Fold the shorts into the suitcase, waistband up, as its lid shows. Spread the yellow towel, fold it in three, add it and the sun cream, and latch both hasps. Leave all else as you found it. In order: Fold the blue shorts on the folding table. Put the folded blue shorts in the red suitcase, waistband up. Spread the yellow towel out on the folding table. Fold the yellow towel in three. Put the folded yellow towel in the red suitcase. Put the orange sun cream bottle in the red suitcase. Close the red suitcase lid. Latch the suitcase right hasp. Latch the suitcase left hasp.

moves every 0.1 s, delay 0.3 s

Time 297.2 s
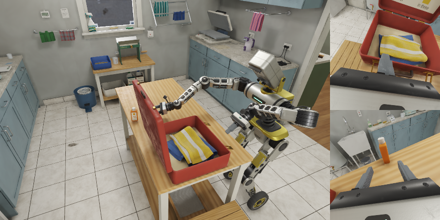C534 R464722575403525494494500600070e573679614 L586696481425558468462500592000e660638439

R500500501
L500500500500501500500
R500500501 B500500502
R500500502 L501500499500500500500 B500500503
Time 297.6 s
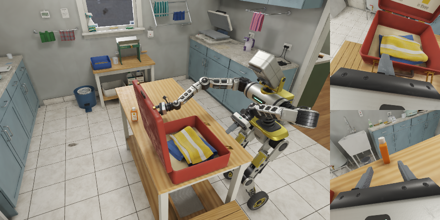C534 R464722575403525494494500600070e573679614 L586696481425558468461500592000e660638439

R500500503500501501500 L501500499500499500500 B500500504
R500500505 L501500499 B500500505
R501500505500501500500 L501500499 B500500506
R501500507 L502500498 B500500507
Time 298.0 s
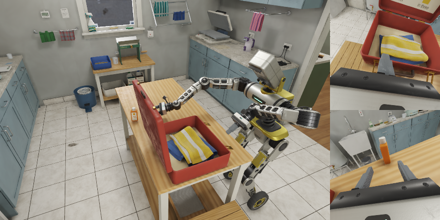C534 R464721575403525494493500600070e573679613 L587696480425558468461500592000e661638438

R501500509500501500500 B500500508
R501500511 L501500499500499500500 B500500509
R501499512500502500500 L501500498 B500500510
R501499514 L501500498 B500500511
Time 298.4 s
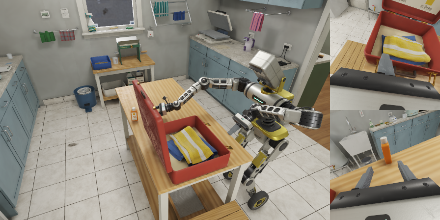C534 R464722573403524493493500600070e572679613 L589696477426558466459500591000e664639437

R502500514500502500500 L502500498 B500500512
R502500516500502500500 L502500499500499500500 B500500513
R501500518500503500500 L501500499 B500500515
R501500520500503500500 L501500499 B500500515
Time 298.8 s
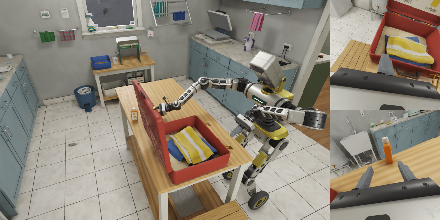C534 R464721572403524492492500600070e571678613 L592696474427558463455500589000e667639437

R502501520500503500500 L501500498 B500500516
R502500523500503500500 L501500499 B500500517
R503500523500503500500 L501500499 B500500518
R503500525500503500500 L501500499500499500500 B500500518
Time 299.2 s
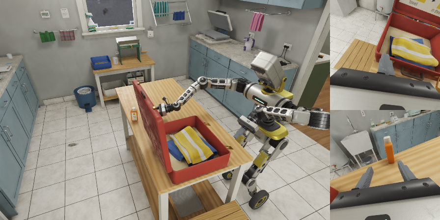C534 R463721570403524492492500600070e569678614 L597696469429558459450500587000e675639436

R502500526500503500500e504494514 L501500499 B500500519
R502500528500504500500e504495514 B500500519
R503500528500504500500 L501501499 B500500520
R503501530500504500500 L501501499 B500500521
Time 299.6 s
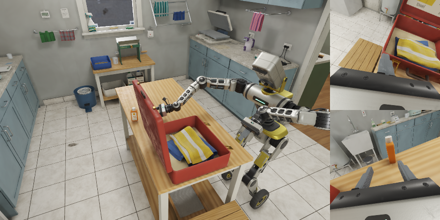C534 R463721569403524491491500600070e568678614 L602696465432558455445500584000e680639436

R502500530500504500500 L501500499 B500500522
R502500530500504500500 B500500522
R503499532500504500500 L501500499500499500500 B500500522
R503500533500505500500 B500500523
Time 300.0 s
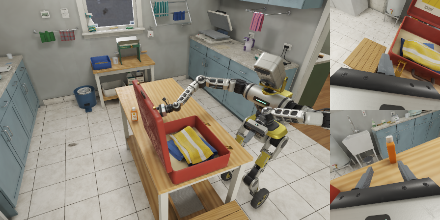C534 R463722568403524491490500600070e566676615 L609696459435558450439500579000e690639436

R503500534500505500500 L501499500 B500500523
R503500533500504500500 B500500524
R503499535500504500500 L501500500 B500500524
R503500535500505500500 B500500524
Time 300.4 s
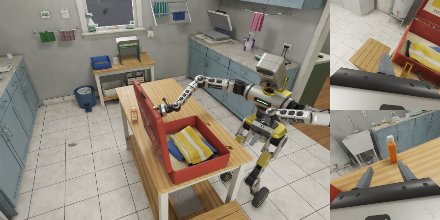C534 R463722567403524491490500600070e565676615 L616696454439558445433500574000e698639437

R503500536500505500500 B500500524
R503500536500505500500 B500500525
R503500536500505500500 B500500525
R503500536500505500500 B500500524
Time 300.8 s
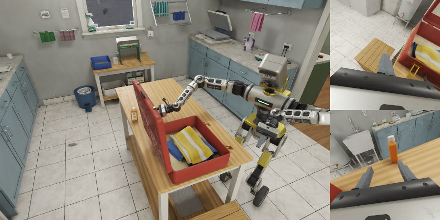C534 R463721567403524490490500599070e564676616 L624696450444558441428500569000e707639439

R503501537500505500500 B500500524
R503501537500505500500 B500500525
R503500536500505500500 B500500525
R503500536500505500500 B500500524
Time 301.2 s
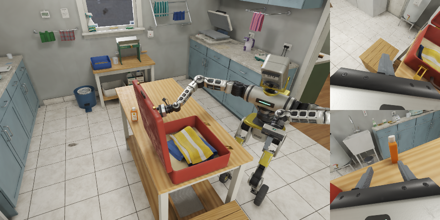C534 R463721567403524490490500599070e564677616 L632696446448558437423500563000e715639441

R503500537500505500500 B500500524
R503500537500505500500 B500500524
R503500536500505500500 B500500523
R503501536500505500500 B500500523
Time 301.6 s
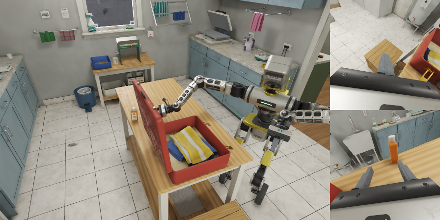C534 R463721566403524490490500599070e564677616 L640696442453558433418500557000e724639444

R503500535500504500500 L499500500 B500500523
R503500534500504500500e514503517 B500500522
R503500534500505500500e514506517 L499500500 B500500521
R503500533500505500500e513506516 B500500521
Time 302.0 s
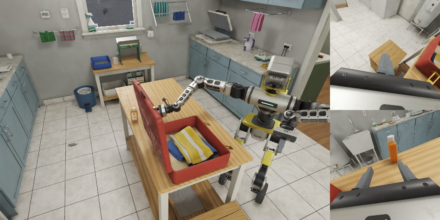C534 R463722567403524490490500599070e565678616 L647696440457558430415500552000e730639447

R503500532500504500500 L499500500 B500500521
R502500531500504500500 L499500500 B500500520
R502500531500504500500 L499500501500501500500 B500500519
R503500530500504500500 L499500501 B500500518
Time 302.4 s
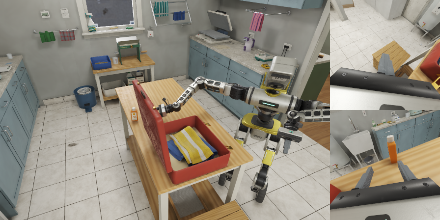C534 R463721567403524490490500600070e566680616 L654696438462558428411500546000e736639451

R503500529500504500500 L499500500 B500500518
R502500527500504500500e512505512 L498500500 B500500517
R502500526500504500500 B500500516
R502501526500504500500 L499500500 B500500515
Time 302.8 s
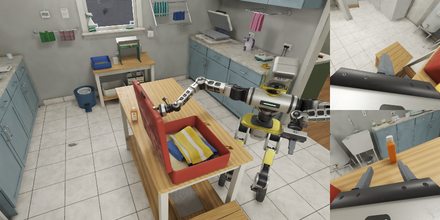C534 R463721568403524491490500600070e568680616 L661696437466558425409500541000e743639455

R502500524500503500500 L499500500 B500500515
R502500523500503500500 L498500500500501500500 B500500514
R502500521500503500500 B500500512
R502500521500503500500 L498500500 B500500511
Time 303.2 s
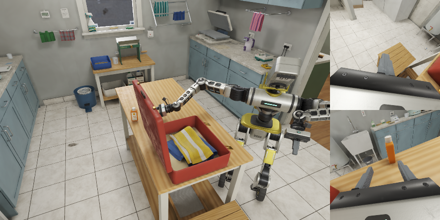C534 R463721569403524491491500600070e569681615 L666696436470558424407500537000e747639458

R502500519500502500500 B500500511
R502500517500502500500 L498500500 B500500510
R502500516500502500500e506502506 B500500508
R501500515500502500500e507504506 L498500501500501500500 B500500507
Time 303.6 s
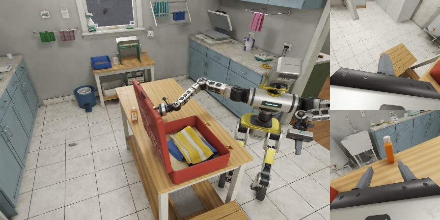C534 R463722571403524492491500600070e571681615 L670696436472558423406500534000e750639460

R501500513500502500500 L498500501 B500500506
R501500511500502500500 L498500500 B500500506
R501500509 L498501500 B500500505
R501500508500501500500 L498500500500501500500
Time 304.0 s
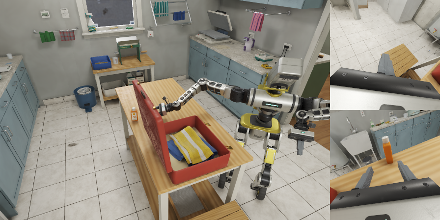C534 R464721572403524492492500600070e572682615 L671696436473558423406500533000e751639462

R501500508 L498500500 B500500501
R500500506500501500500 L498500500
R500500503 L498500500
R500500501
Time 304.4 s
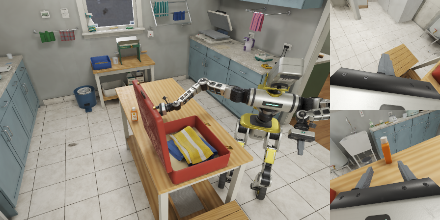C534 R464721574403524493493500600070e572682615 L672696436473558423406500533000e752639462

R500500501
hold
hold
R494501500
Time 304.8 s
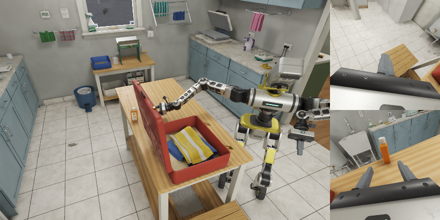C534 R464721575403524494493500600070e573682615 L671696436473558423406500533000e751639462

R489501499500500501500
R485502498
R482503500500500501497
R480503499500500501500
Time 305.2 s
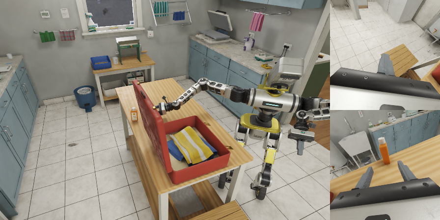C534 R461722575403524493493500600070e572682614 L671696436473558423406500533000e752639462

R479504499500500501500
R478504498500500501500
R477504499500500502500
R476504499
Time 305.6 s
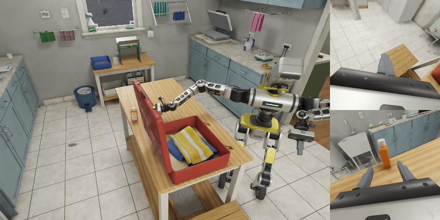C534 R453723574403522493493500600067e566684608 L671696436473558423406500533000e752639462

R477503499500501501497
R484502499e491505483
R491501499500500501500e495506490
R493500500e496502492
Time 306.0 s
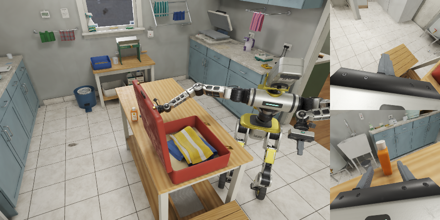C534 R443725574402520493493500600065e561686601 L671696436473558423406500533000e752639462

R492497505500501500500e492489489
R492496506501502501500e489478483
R494501499500500501500e486477476
R492507494
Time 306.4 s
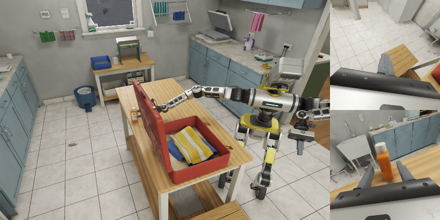C534 R439725574402519494494500600064e558687595 L671696436473558423406500533000e752639462

R487506496
R484502499
R485502501500501501500
R490504499499500501500
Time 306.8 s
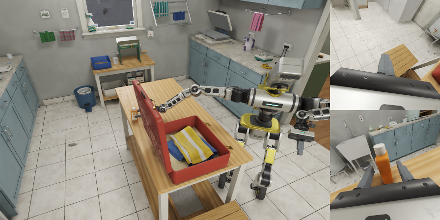C534 R435725574402518494494499600064e552679584 L671696436473558423405500533000e752639462

R496504498
hold
hold
R500500501500500500497
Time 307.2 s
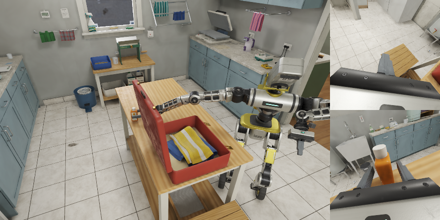C534 R430727573402517493493500600064e549688569 L671696436473558423406500533000e752639462

hold
R500499500500500500497
hold
R500500501500501500497
